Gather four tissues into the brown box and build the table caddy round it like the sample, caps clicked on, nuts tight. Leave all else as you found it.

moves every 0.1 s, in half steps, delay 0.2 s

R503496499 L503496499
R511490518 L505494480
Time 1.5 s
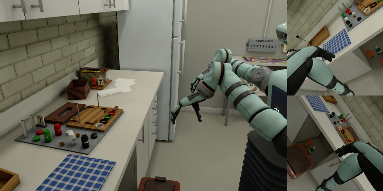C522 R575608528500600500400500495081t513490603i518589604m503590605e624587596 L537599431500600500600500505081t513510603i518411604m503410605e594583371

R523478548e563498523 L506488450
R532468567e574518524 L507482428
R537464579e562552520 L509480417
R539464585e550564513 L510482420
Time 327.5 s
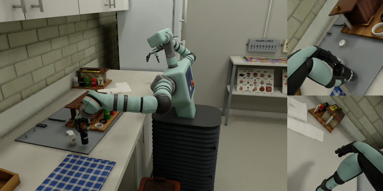C522 R518612712500600500405500530081t513490603i518589604m503590605e599608725 L428636475500600500586500449029t513481604i520439605m505440605e518601472

L508480518t500493498i499504499
L511460541500504500500t500495499i499503499m500503499
L518458564500514500500t500494499
L523468583500526500500t501490498i499505499m500504499e500500500
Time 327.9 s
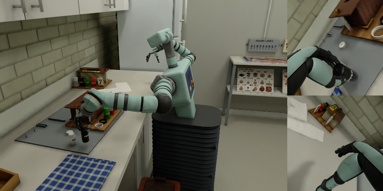C522 R518612711500600500405500530081t513490603i518589604m503590605e599608725 L429632479500600500585500448029t513481604i520440605m505440605e519601472

L525480593500532500500t501486497i499506499m500506498e496504500
L524488595503532499500t501487497e493500500
L525494596503532499500t501488497e490498501
L525498596503534499500t501489498m500505499e483496502
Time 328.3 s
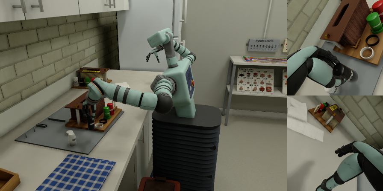C522 R518612712500600500405500530081t513490603i518589604m503590605e599608725 L433628499500600500572500431028t513480604i520439605m505440605e519601472

L525502596503534499500t500490498e480494502
L526508594503532499500t500491498e477490503
L522518578501522498500t500492498i500505499m500504499e480494502
L518522557500510500500t501494499i500504500m500503499
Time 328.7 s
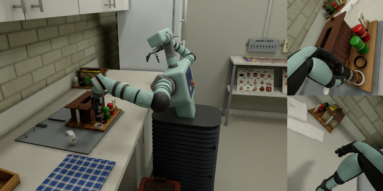C522 R518612712500600500405500530081t513490603i518589604m503590605e599608725 L438629520500600500553500415028t513480604i520440605m505440605e515599472

L511516532502504501500i500503500
L505504512t501495499
Lt500496499i499502499m500502499
Lt500497500
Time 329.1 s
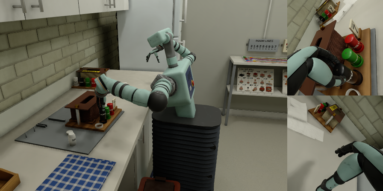C522 R518612712500600500405500530081t513490603i518589604m503590605e599608725 L440633528500600500549500413029t513481604i520439606m505440605e513599472

Lm500501500
Lt500493499i500503500m500503500
Lt501489497i500505499m500504499
Lt500490498
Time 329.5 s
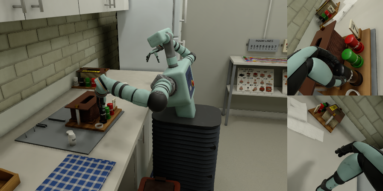C522 R518612712500600500405500530081t513490603i518589604m503590605e599608725 L440633528500600501549500413029t513481605i520439605m505440605e513599472

Lt500494499i499504500m500503499
Li499503500
L503498499t500495499
L502502497501500498500t500496499i499502499m500502499
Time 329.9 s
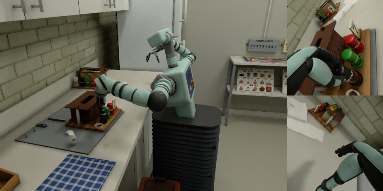C522 R518612712500600500405500530081t513490603i518589604m503590605e599608725 L440633528500600501549501413029t512481604i520440606m505440605e513599472

L502506497t500497500m500501500
L503508499i500501500
L502508501t501494499i500502500m500502500
L503508499t501493498i500503499m500503499
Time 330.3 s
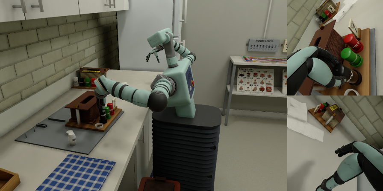C522 R518612712500600500405500530081t513490603i518589604m503590605e599608725 L440634528501600501549501413030t512481605i520439605m505439605e513599472

L503506499t501495499i500503499
L502504501t500497499m500502499
L500502500t500494499i499503500m500503499
L501500498t501489498i499505500m500505499
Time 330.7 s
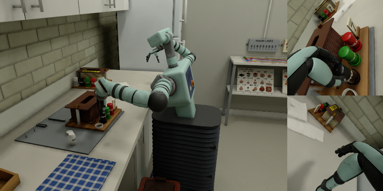C522 R518612712500600500405500530081t513490603i518589604m503590605e599608725 L440637528501600501549501413029t513481604i521439605m505440605e514599472

Lt501486497i499507499m500506498
Lt501488498i499506499
Lt501492498i499504499m500504499
L503500499502500501500t500495499i499503499m500502499
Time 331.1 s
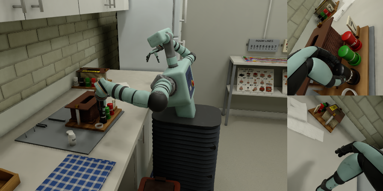C522 R518612712500600500405500530081t513490603i518589604m503590605e599608725 L440637528501600501549501413028t513480604i520440606m505440605e514599472

L503506499504500500500t500496499i500502499
L504504498t500497500i500502500m500501500
L503500499502500501500t500495499i500503500m500502500
Lt501490498i499505499m500504499
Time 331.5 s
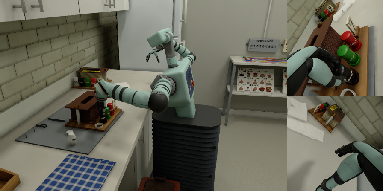C522 R518612712500600500405500530081t513490603i518589604m503590605e599608725 L441638528501600503549502413029t513481604i520439605m505439605e514600472

Lt501491498
Lt501493498i499503499m500503499
L501498498t500497500i500501500m500501500
Lt500501500i500499500m500499500
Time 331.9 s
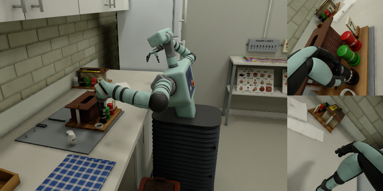C522 R518612712500600500405500530081t513490603i518589604m503590605e599608725 L441638528500600503549503413028t513481604i520440605m505440605e514600472

Lt500501500i500499500m500499500
Lt500502500i500498500m500498500
Lt500502500i500497500m500497500
Lt500504500i500496500m500496500
Lt500505500i500496500m500496500
hold
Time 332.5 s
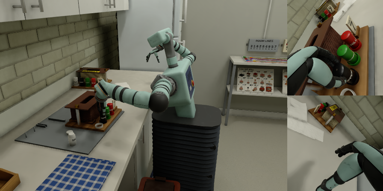C522 R518612712500600500405500530081t513490603i518589604m503590605e599608725 L440638528501600503549503413035t512484604i520436605m505436605e514600472

hold
hold
L503476499
L503450499
L502454501
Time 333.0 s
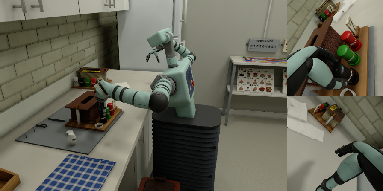C522 R518612712500600500405500530081t513490603i518589604m503590605e599608725 L440638528501600503549503413042t512488604i520434605m505434605e514599472

L502478501
hold
hold
L498464496500494500500t500503500i500497500m500497500
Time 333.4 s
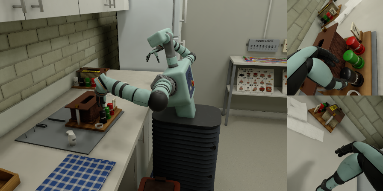C522 R518612712500600500405500530081t513490603i518589604m503590605e599608725 L441631528500600503549503413042t512488604i520434605m505434605e514598472

L489432491500486500500e486492504
L469424482498482499500e474486505
L446432469497482501500
L429454459499484502500
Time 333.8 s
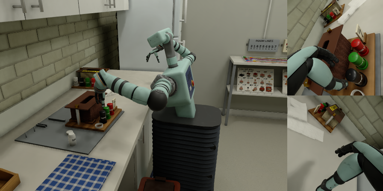C522 R518612712500600500405500530081t513490603i518589604m503590605e599608725 L438622526500600503555502417046t512490604i520431605m505431605e510597473

L418478450500484500500
L412492449497482501500
L412502449497482501500
L416516449497482501500
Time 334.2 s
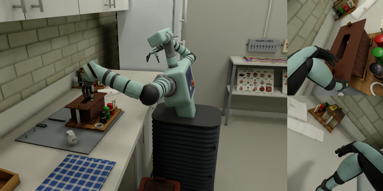C522 R518612712500600500405500530081t513490603i518589604m503590605e599608725 L422613517501600503565502424047t512490604i520431605m505431605e500589477

L425534454496482502500
L444562465498482503500
L463586476498482503500
L483596485496482502500
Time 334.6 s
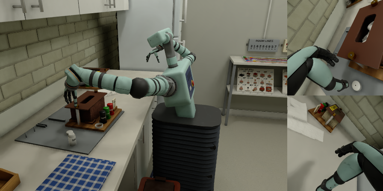C522 R518612712500600500405500530081t513490603i518589604m503590605e599608725 L404619507501600502575500433047t512490604i520431605m505431605e491586482

L497598494497482501500
L502586497499484502500
L503564499499486502500
L503534499499490502500
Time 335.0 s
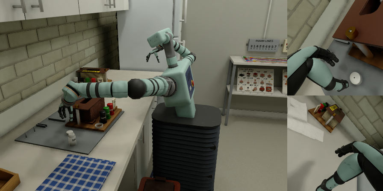C522 R518612712500600500405500530081t513490603i518589604m503590605e599608725 L400640504501600501583500444047t512490604i520431605m505431605e490588482

hold
hold
hold
L503512502498500499500
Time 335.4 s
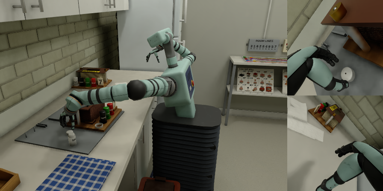C522 R518612712500600500405500530081t513490603i518589604m503590605e599608725 L400647504500600500586500449047t512490604i520431605m505431605e490588481

L503528502
L504532500
L503528499
L503516499
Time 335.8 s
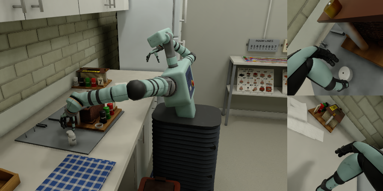C522 R518612712500600500405500530081t513490603i518589604m503590605e599608725 L400651504500600499586500449047t512490604i520431605m505431605e489589482

hold
hold
Lt500496500i500503500m500502500
Lt500494500i500505500m500508500
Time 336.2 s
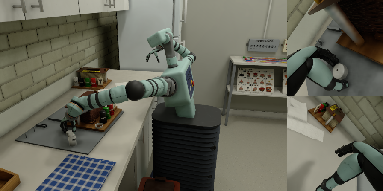C522 R518612712500600500405500530081t513490603i518589604m503590605e599608725 L400655504500600500586500449047t512490604i520431605m505431605e489589482

Li500505500m500505500
Lt500495500i500505500m500505500
Lt500496500i500505500m500504500
Lt500496500i500504500
Lt501490498i499505499m500505499
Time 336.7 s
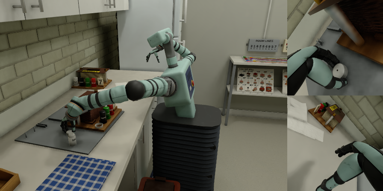C522 R518612712500600500405500530081t513490603i518589604m503590605e599608725 L400654504500600500586500449035t512484604i520437605m505437605e489589482

Lt503474492i498512497m500512496
Lt505462483i498519494m500518492
Lt503469487i498516495m500516494
Lt502474490i498515496m499514495
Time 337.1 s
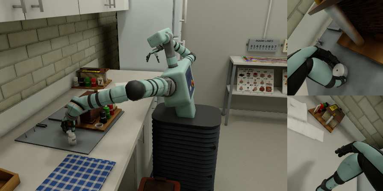C522 R518612712500600500405500530081t513490603i518589604m503590605e599608725 L400654504500600500586500449027t513479604i520440605m505440605e489589482

Lt501480494i498512498m499512497
Lt501486497i499508499m500508498
L502492501t500492498i499505499m501505498
L502472501t500495499i499504499m500504499
